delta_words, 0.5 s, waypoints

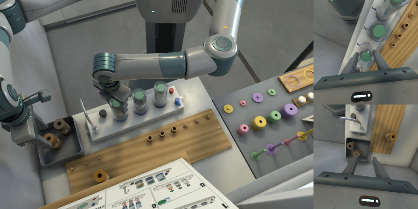R -345 721 230, 0 100 0, 37 0 -93, 55. L -140 830 388, 0 100 0, 83 0 -56, 57. Base. Camera 964, 1 90 43, 100 -1 0

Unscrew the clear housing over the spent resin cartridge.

R right 0 L right 0 ccw 75 close 12 B500500500
